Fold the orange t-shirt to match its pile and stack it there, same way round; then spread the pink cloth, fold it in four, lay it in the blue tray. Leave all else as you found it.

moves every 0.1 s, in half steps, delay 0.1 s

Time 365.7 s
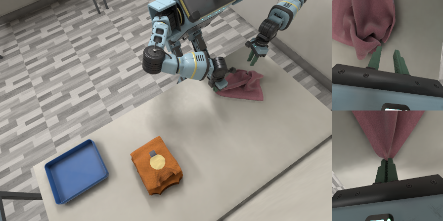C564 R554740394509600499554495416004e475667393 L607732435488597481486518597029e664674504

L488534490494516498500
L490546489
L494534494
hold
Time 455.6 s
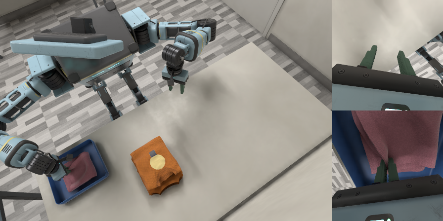C564 R360742284500600500564500423006e294682323 L500704375504598482409511539050e538677445

R487502506500508500500
R490500503
hold
R500500500
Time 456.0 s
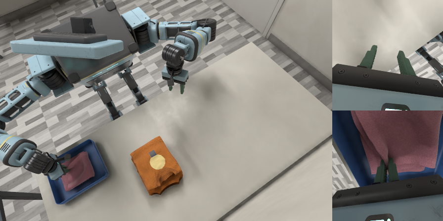C564 R358742285500600500561500421006e292683325 L500704375504598482409511539050e538677445

hold
hold
R502490502
R506480503
R508476503
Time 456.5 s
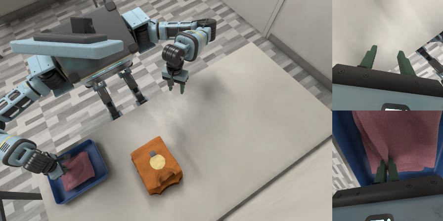C564 R358741285500600500561500421006e292683325 L500704375504598482409511539050e538677445

R506476503
R505478505500502500500
R503478510500506500500
R504478512500508500500
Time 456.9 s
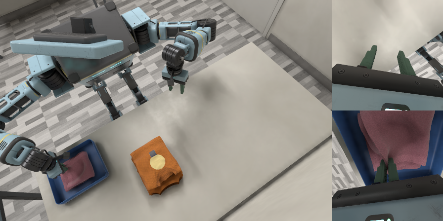C564 R360736286500600500560500420006e293682324 L500704375504598482409511539050e538677445

R502480512500508500500
R496488513498508498500
R492498513493510495500
R488504514489510491500
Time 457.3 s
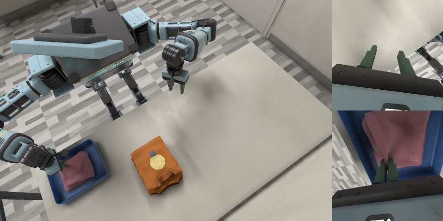C564 R359732289501600498555498417006e292681325 L500704375504598482409511539050e538677445

R488506514489510491500
R491502509493506495500
hold
hold
